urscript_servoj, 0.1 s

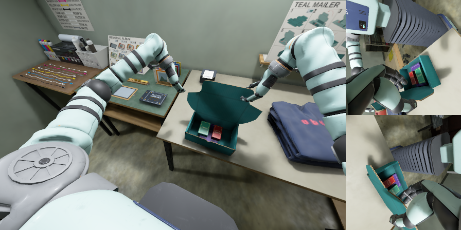R joints 79 27 -31 58 134 -136 -97, 591 -76 1073, 45 45 -77, -88 9 -47, 36, tips 13 15 105, 18 64 105, 3 64 105. L joints 65 55 -36 77 146 -110 -85, 553 212 1053, 47 -33 -82, 75 64 17, 36, tips 13 -15 104, 18 -64 105, 3 -64 105. Torso joints 275. Base. Head 25 45. Camera 116 35 1398, 57 30 -76, 42 -91 -4
servoj([1.3833, 0.4724, -0.5343, 1.0153, 2.3426, -2.3708, -1.6863]) # right
rq_move(140) # right
set_thumb([0.013, 0.015, 0.105]) # right
set_index([0.018, 0.064, 0.105]) # right
set_middle([0.003, 0.064, 0.105]) # right
servoj([1.1363, 0.9561, -0.6367, 1.3359, 2.5418, -1.9151, -1.4820]) # left
rq_move(141) # left
set_thumb([0.013, -0.015, 0.104]) # left
set_index([0.018, -0.064, 0.105]) # left
set_middle([0.003, -0.064, 0.105]) # left
set_torso([0.275])
set_base([0.000, 0.000, 0.0000])
set_head([0.4344, 0.7843])

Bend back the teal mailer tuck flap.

servoj([1.3820, 0.4687, -0.5334, 1.0200, 2.3370, -2.3649, -1.6845]) # right
rq_move(141) # right
set_index([0.018, 0.063, 0.105]) # right
set_middle([0.003, 0.063, 0.105]) # right
servoj([1.2021, 0.9064, -0.6637, 1.2819, 2.5447, -2.0063, -1.5518]) # left
rq_move(140) # left
set_thumb([0.013, -0.014, 0.105]) # left
set_index([0.018, -0.063, 0.105]) # left
